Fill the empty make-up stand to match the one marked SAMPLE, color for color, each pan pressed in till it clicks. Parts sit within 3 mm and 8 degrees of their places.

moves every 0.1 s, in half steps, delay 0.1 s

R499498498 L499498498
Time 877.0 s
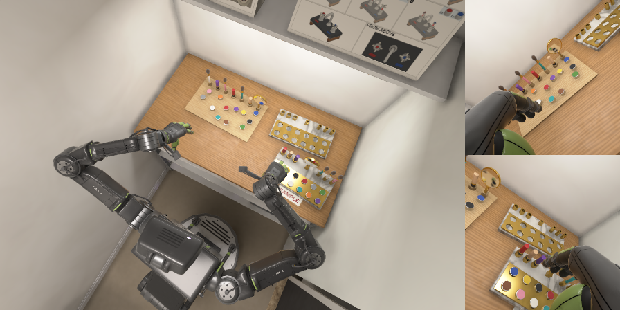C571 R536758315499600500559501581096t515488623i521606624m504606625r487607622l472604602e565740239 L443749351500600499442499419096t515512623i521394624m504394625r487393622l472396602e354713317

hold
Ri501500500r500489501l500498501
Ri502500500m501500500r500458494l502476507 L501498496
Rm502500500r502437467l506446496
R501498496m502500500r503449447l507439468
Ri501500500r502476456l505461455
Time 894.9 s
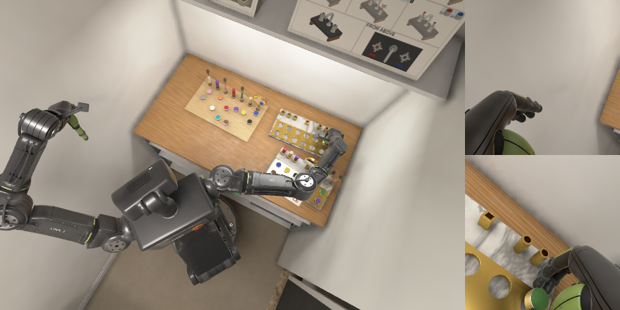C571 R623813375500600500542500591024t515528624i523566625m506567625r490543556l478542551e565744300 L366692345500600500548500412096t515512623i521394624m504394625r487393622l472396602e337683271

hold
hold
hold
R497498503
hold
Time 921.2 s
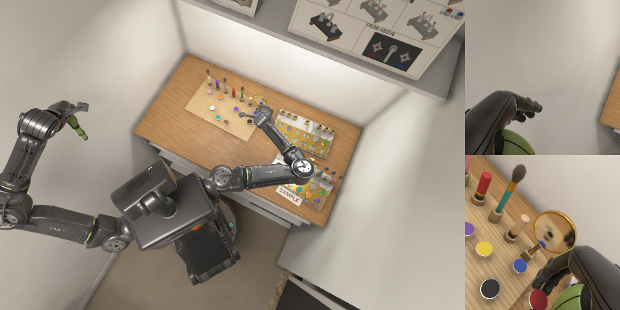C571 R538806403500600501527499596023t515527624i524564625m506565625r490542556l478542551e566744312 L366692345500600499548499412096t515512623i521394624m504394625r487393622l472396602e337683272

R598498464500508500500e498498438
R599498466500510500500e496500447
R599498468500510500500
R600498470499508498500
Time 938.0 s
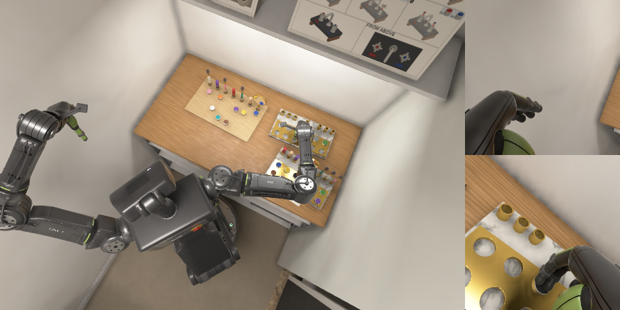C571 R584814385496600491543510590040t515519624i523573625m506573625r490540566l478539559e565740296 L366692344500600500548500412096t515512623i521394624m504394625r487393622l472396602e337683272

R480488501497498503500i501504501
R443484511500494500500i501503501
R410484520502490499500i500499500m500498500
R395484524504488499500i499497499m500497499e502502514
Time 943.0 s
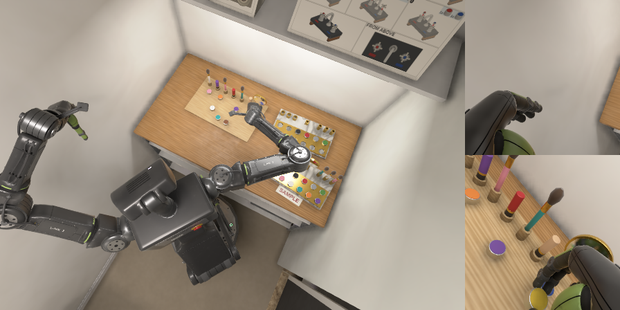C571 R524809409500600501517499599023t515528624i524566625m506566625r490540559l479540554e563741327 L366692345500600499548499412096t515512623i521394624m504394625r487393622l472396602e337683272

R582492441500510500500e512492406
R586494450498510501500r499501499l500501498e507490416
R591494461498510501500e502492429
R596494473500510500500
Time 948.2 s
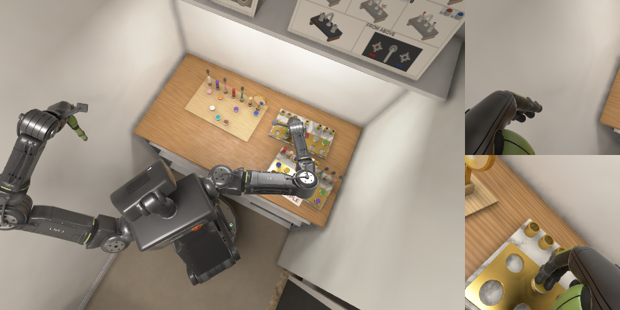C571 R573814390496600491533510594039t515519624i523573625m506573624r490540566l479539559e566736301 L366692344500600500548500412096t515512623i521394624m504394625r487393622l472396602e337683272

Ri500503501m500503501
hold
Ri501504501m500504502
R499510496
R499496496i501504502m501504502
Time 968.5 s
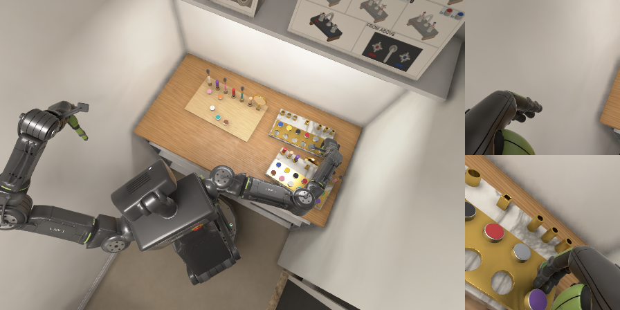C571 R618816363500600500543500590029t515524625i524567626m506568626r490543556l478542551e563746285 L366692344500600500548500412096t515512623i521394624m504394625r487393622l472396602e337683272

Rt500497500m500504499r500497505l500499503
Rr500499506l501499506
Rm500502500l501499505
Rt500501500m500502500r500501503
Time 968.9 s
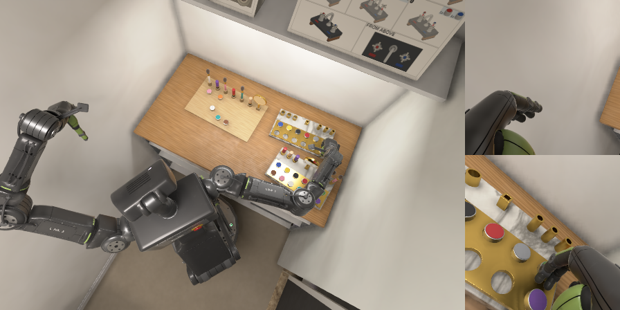C571 R618816362500600500543500590041t515518625i524575626m506574625r490540563l478540556e563746285 L366692344500600500548500412096t515512623i521394624m504394625r487393622l472396602e337683272

R496488499498500501500r500500502
R495476495496500501500r500500502l500500501
R489476482491500504500
R479484466484500508500m500499500
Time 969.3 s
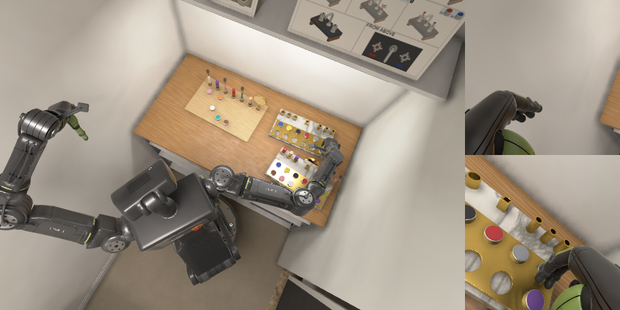C571 R617813362499600498543502590041t515519625i524575626m506576625r490540565l478540559e563744285 L366692344500600500548500412096t515512623i521394624m504394625r487393622l472396602e337683272

R479496468483500507500
R487510483
R495518495497498503500
R498522499
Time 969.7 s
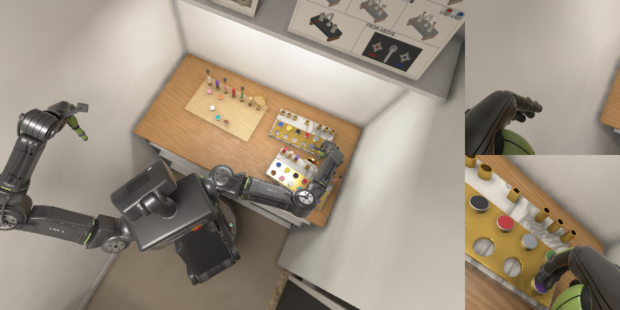C571 R614813356496599490543511590040t515519625i524574625m506574625r490540566l478540559e562740283 L366692344500600500548500412096t515512623i521394624m504394625r487393622l472396602e337683272

R498522499m500501501
R497520497496500501500
Rm500503502
Ri500503501
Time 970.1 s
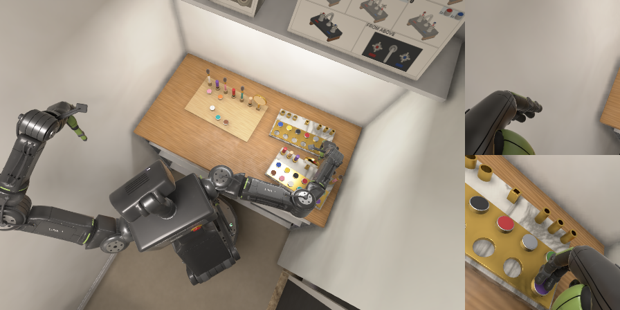C571 R614813357496600491543510590039t515519625i523573625m506573624r490540566l478540559e562741284 L366692344500600500548500412096t515512623i521394624m504394625r487393622l472396602e337683272

Rm500504502
R497510495
R497496497i501504502m501505502
R479484514494504502500i501503501
R453474541498510501500
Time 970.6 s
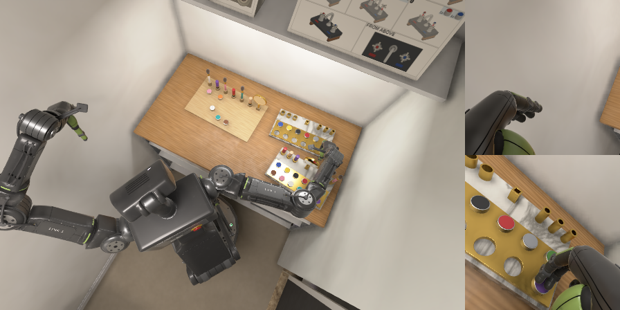C571 R614813356496599490543511590042t515519625i523575626m506575626r490540566l478540559e562740283 L366692344500600500548500412096t515512623i521394624m504394625r487393622l472396602e337683272

R431468560499514498500i500499500m500499500
R418468565499520498500i500498499m500498499
R414468566499522498500
R416470568501524498500
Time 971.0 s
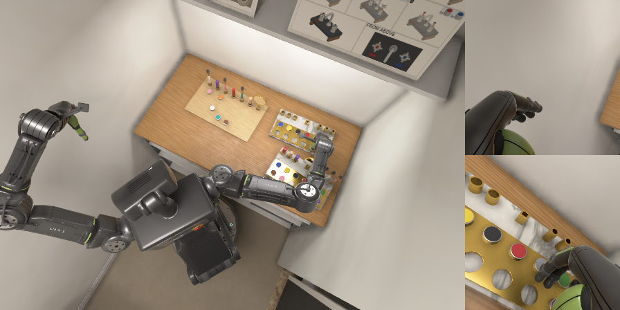C571 R602807367495599490552511585042t515519625i524576626m507576626r490540566l478540559e563727288 L366692344500600500548500412096t515512623i521394624m504394625r487393622l472396602e337683272

R418472567502524499500m500499500e500470548
R418472565502524499500e502490547
R417470563501524498500e504498547
R415468562501524498500
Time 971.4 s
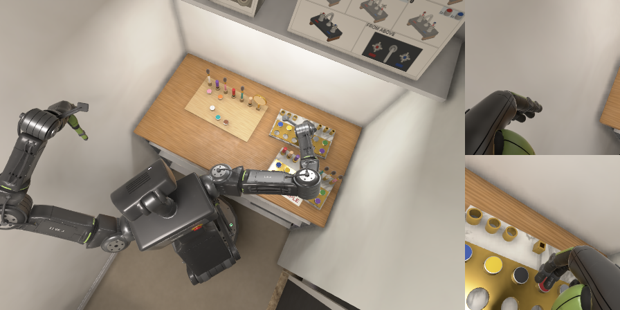C571 R584802382495599491565510575041t515519625i524575625m507575626r490540566l478540559e563719298 L366692345500600499548499412096t515512623i521394624m504394625r487393622l472396602e337683272

R414466560502524499500
R413468560502524499500
R414468558501524498500
R414468558501524498500
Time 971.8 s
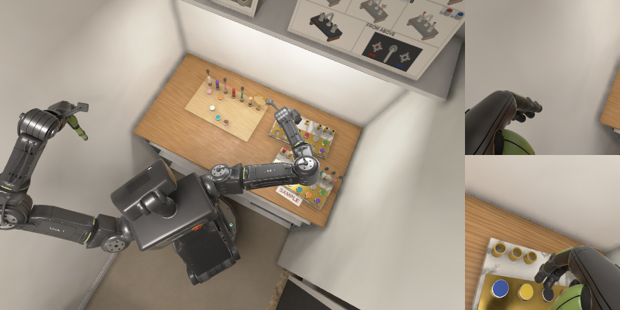C571 R566795396495600494578508562041t515519625i524575625m507575626r490540566l478540559e563721311 L366692345500600500548500412096t515512623i521394624m504394625r487393622l472396602e337683272

R413470556501524498500
R411468556501522498500
R411468555501522498500
R412468552499524498500
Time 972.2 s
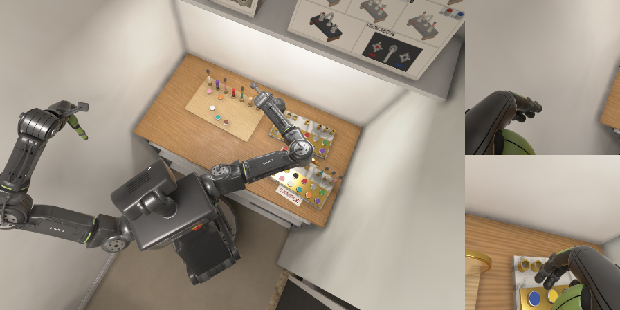C571 R547789409496600496588505548041t515519625i524575625m507575626r490540566l478540559e561728331 L366692345500600500548499412096t515512623i521394624m504394625r487393622l472396602e337683272

R412468550499524498500
R412468550501522498500
R426474540502518499500e441540582
R445482527500512500500e455504555 Le502498499
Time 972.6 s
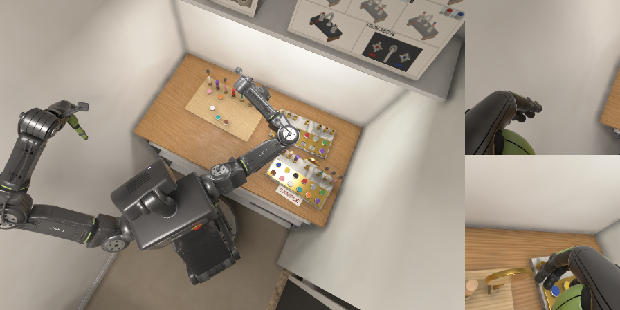C571 R529782421497600497595504532041t515519625i524575625m507574626r490540566l478540559e551742353 L366692345500600499548499412096t515512623i521394624m504394625r487393622l472396602e337683272

R461484518501510498500e469478539
R465484517501510498500e469470533 Le502498499
R463486518502508499500e467468531 Le502502501
R445490527502512499500e449468542
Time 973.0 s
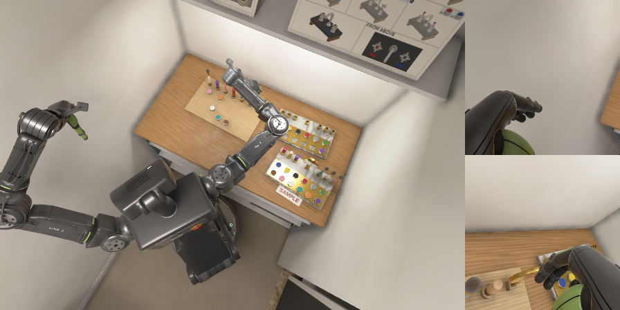C571 R519779427497600498597503523041t515519625i524575625m507574626r490540566l478540559e543740363 L366692345500600500548499412096t515512623i521394624m504394625r487393622l472396602e337682271

R423494539501520498500e421464560
R410510544501522498500e405474564
R410532542501520498500e403480555
R421556537501518498500e405494546
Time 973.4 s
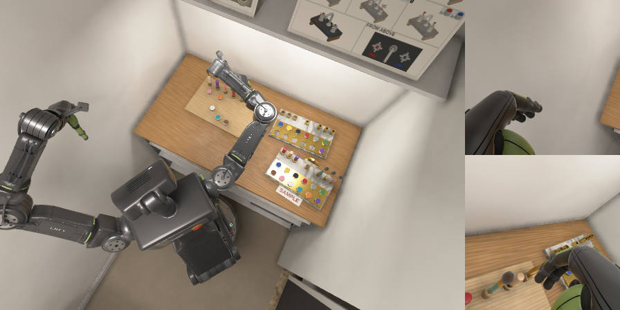C571 R504779435498600499599502510041t515519625i524575625m507574626r490540566l478540559e528733374 L366692345500600499548499412096t515512623i521394624m504394625r487393622l472396602e337683271

R432568532502516499500e412514536
R443580526502514499500e415530531
R447586520502512499500
R451586519
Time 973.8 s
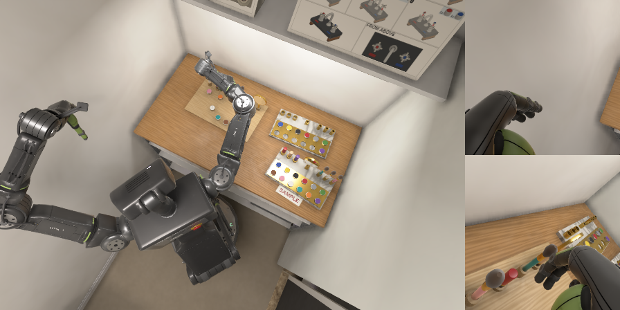C571 R489794443500600499600500498041t515519625i524575625m507574626r490540566l478540559e508735383 L366693345500600499548499412096t515512623i521394624m504394625r487393622l472396602e337683271

R453582519501502502500
R462564514
R475542509
R488518503502500499500
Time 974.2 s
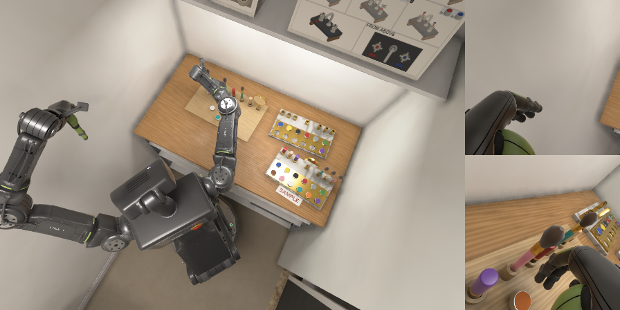C571 R479812448500600499600500495041t515519625i524575625m507574626r490540566l478540559e493745386 L366692345500600499548499412096t515512623i521394624m504394625r487393622l472396602e337683271

hold
R499498496
hold
hold
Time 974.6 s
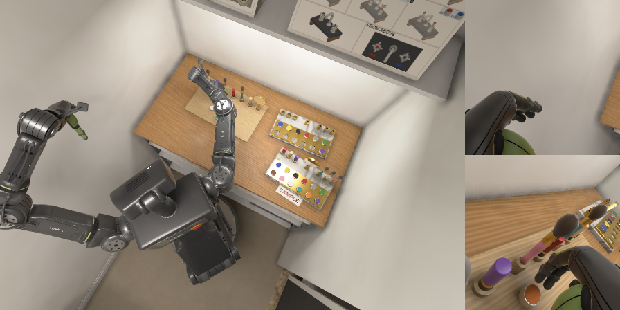C571 R478815449500600500600500494041t515519625i524575625m507574626r490540566l478540559e490747386 L366692345500600500548499412096t515512623i521394624m504394625r487393622l472396602e337683271

hold
R501496496
R502496493
hold
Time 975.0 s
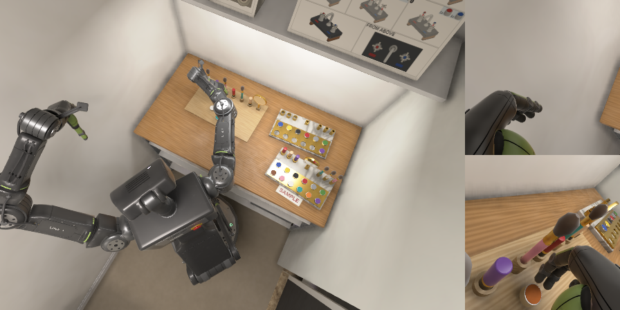C571 R478815448500600500600500495041t515519625i524575625m507574626r490540566l478540559e490747386 L366692345500600499548499412096t515512623i521394624m504394625r487393622l472396602e337683271

hold
hold
R509498504
R517500508
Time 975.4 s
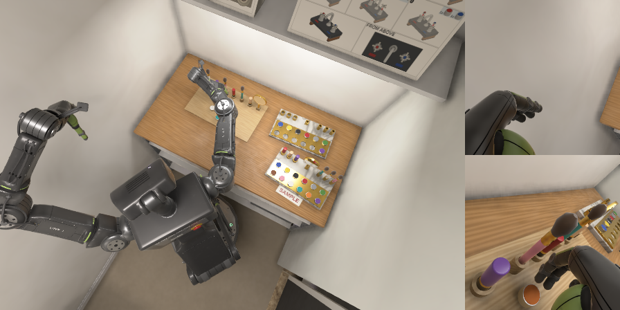C571 R478815448500600500600500495041t515519625i524575625m507574626r490540566l478540559e491747386 L366692345500600499548499412096t515512623i521394624m504394625r487393622l472396602e337683271

R514508505
R504514501
R499516498
R499514496
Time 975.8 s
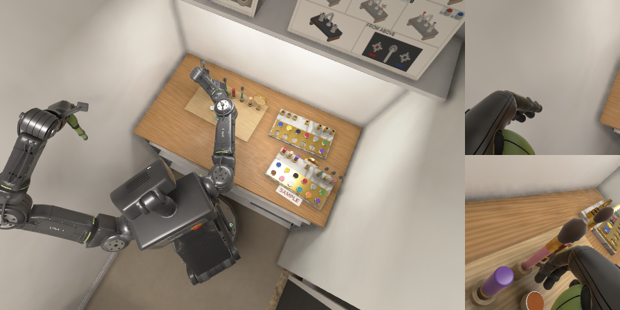C571 R481817450500600499600500495041t515519625i524575625m507574626r490540566l478540559e490749386 L366692345500600499548499412096t515512623i521394624m504394625r487393622l472396602e337683271

hold
hold
hold
Rt500512500i500489500m500488500
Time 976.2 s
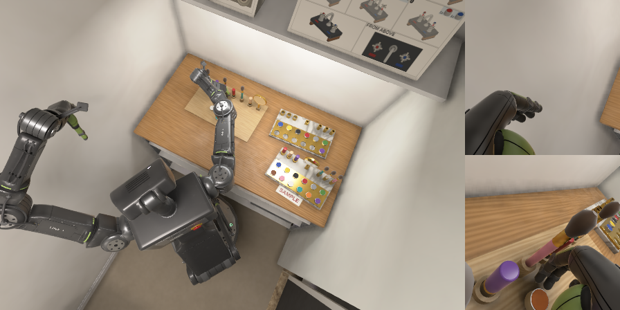C571 R480819450500600500600500495041t515519625i524575625m507574626r490540566l478540559e489750386 L366692345500600499548499412096t515512623i521394624m504394625r487393622l472396602e337683271

hold
Rt500508499i500492500m500495499
Rt500504498i499500499m499498498
Rt501508497i499499499m499496497r500500497l501500498
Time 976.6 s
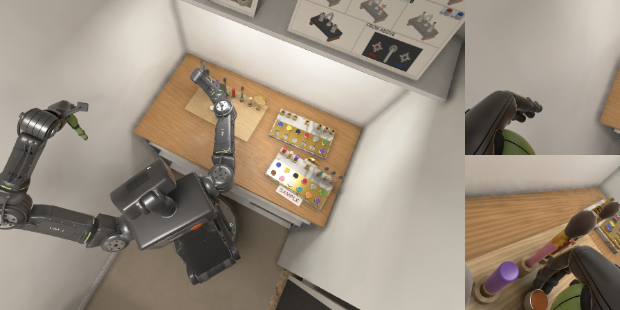C571 R480819450500600500600500495025t515526625i524565625m507568626r490540566l478540559e489750386 L366692345500600499548499412096t515512623i521394624m504394625r487393622l472396602e337683271

Rt501511497i499497499m499493498
R501490496r500500497l501500497
R503476495t500509498r500500497
R515462486502496499500l500500498
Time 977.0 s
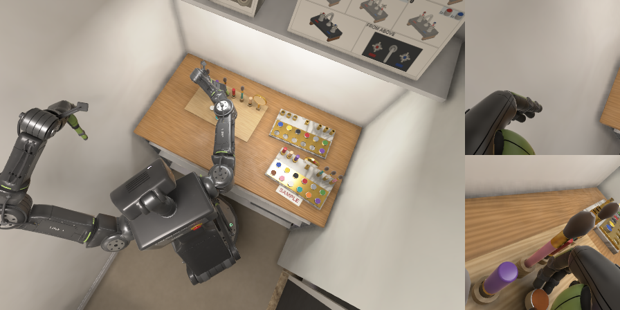C571 R481818449500600500600500495023t516528624i523565625m506567625r490540563l479540557e490750386 L366692345500600499548499412096t515512623i521394624m504394625r487393622l472396602e337683271

R534454466502486499500t499505499i500499499m501495498r500500497l500500498e585458494
R555456450500478500500t499506499r500500497l500500498
R567468441498472501500t499507499i500498500m500494498l500501498
R574482437500466500500t500509498r500501497l500501498
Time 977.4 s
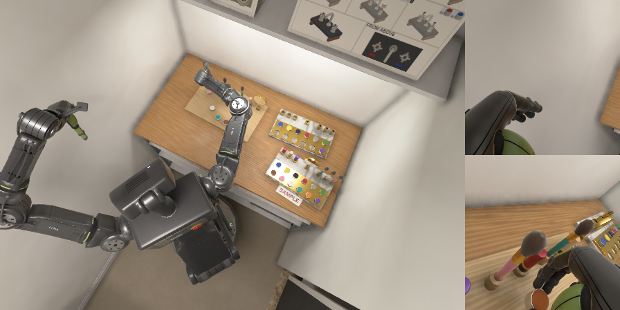C571 R489810442500600500600500506024t515527624i524565624m507567625r490540559l479540554e507742384 L366692345500600499548499412096t515512623i521394624m504394625r487393622l472396602e337682271

R576490436500462500500t500510498i499497500l500501498
R576494434498460501500l500501498
R576496434498462501500t500511498i499496499m500492498r500501499
R576496436500462500500
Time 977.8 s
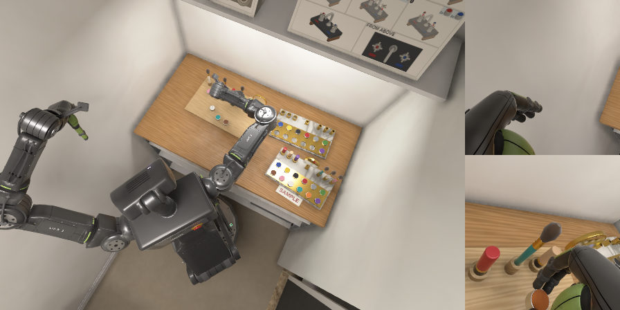C571 R505808428500600500594500534023t515528624i523565625m506567625r490541557l478541552e533740371 L366692345500600499548499412096t515512623i521394624m504394625r487393622l472396602e337682271

R577496438499462498500
R579496440499462498500r499501499
R580496442500462500500e575512383
R580496442500462500500e565520371
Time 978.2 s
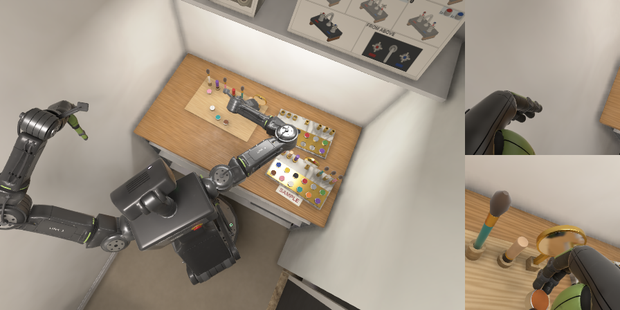C571 R522808415500600500580500559023t515528625i523565625m506567626r490542556l478542551e553741351 L366692345500600499548499412096t515512623i521394624m504394625r487393622l472396602e337683271

R580496442500462500500e554518368
R580496444500462500500e539510368
R585496445500462500500e525506369
R583496445500462500500
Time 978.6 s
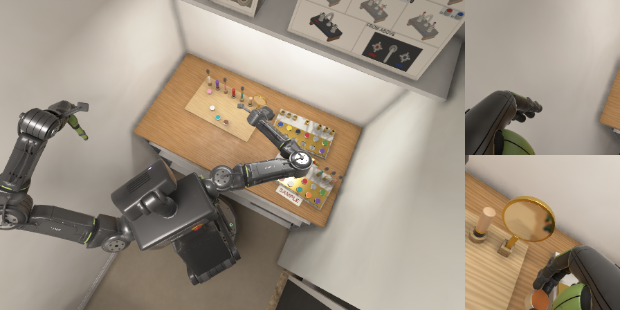C571 R540807403500600500560500580023t515528625i523565625m506567626r489542556l478542551e564744323 L366692345500600499548499412096t515512623i521394624m504394625r487393622l472396602e337683271

R583496447500462500500
R584498449500460500500
R584496451500460500500e493476419
R582496451500462500500e491474436 Le502498499
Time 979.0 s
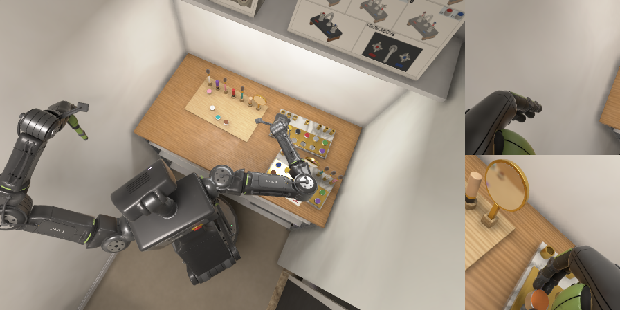C571 R558807392500600499535501594023t515528625i523565625m506567626r489542556l478542551e565742298 L366692345500600500548499412096t515512623i521394624m504394625r487393622l472396602e337683271

R577496455500464500500e491462459
R576496459500464500500e493474475
R579494461500464500500
R580496460502462499500
